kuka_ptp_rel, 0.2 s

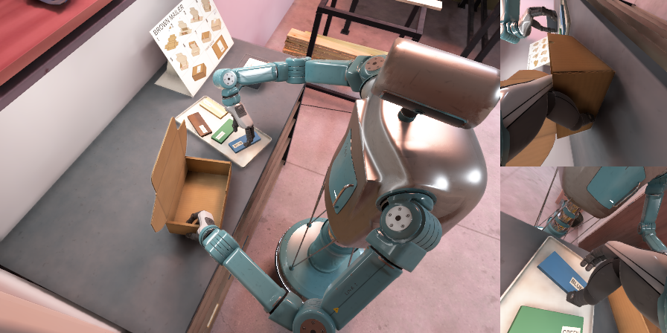R joints 61 36 -51 79 96 -101 -98, 461 -204 53, 6 5 -100, -69 72 -1, 60, tips 15 9 124, 21 84 126, 4 84 125. L joints 46 42 -49 94 65 -42 -69, 581 174 22, 66 4 -75, -3 100 2, 4, tips 15 -32 124, 22 -50 125, 5 -52 125. Torso joints 317. Base. Camera 405 535 957, 1 -56 -83, -99 -9 5

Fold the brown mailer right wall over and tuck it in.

R: PTP_REL {A1 0.06, A2 -0.10, A3 -0.04, A4 -0.24, A5 -0.03, A6 -0.03, A7 -0.11}
R: GRIP(60.3)
L: PTP_REL {A1 0.06, A2 -0.08, A3 -0.02, A4 -0.19, A5 0.10, A6 0.00, A7 -0.13}
L: GRIP(0.0)
SET_base({forward -6.4, left 6.8, turn_left -1.61})
